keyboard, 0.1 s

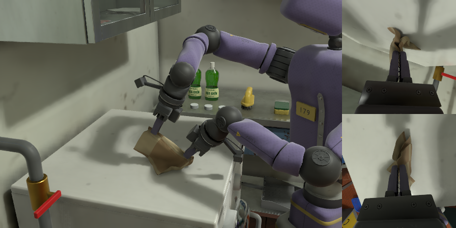R -49 391 881, -41 90 14, 33 0 94, 3. L 39 449 846, -51 73 45, -40 26 -88, 2. Camera 1358, -1 37 93, 100 2 0

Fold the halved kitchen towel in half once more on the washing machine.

R> z3
